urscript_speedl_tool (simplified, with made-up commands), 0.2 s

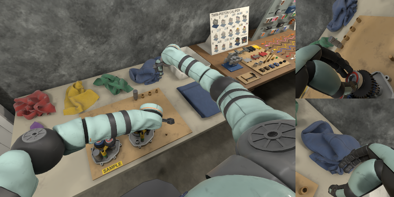R 72 529 665, 0 100 0, -29 0 96, 34, tips 13 16 104, 20 63 105, 6 63 105. L 6 558 358, 0 100 0, 21 0 -98, 16, tips 13 -25 104, 20 -53 105, 6 -54 104. Base. Camera 689, 1 75 66, 100 -1 0

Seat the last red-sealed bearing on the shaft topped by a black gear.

right: speedl(in_tool([0.000, -0.002, -0.001, 0.00, 0.00, 0.00]), a=5)
right: rq_move(147)
right: set_thumb([0.000, 0.000, 0.000])
right: set_index([0.000, 0.000, 0.000])
right: set_middle([0.000, 0.000, 0.000])
left: speedl(in_tool([-0.003, 0.000, 0.028, 0.00, 0.00, 0.00]), a=5)
left: rq_move(192)
left: set_thumb([0.000, 0.000, 0.000])
left: set_index([-0.002, -0.005, 0.002])
left: set_middle([0.000, 0.000, 0.000])
set_base([0.000, 0.000, 0.00])
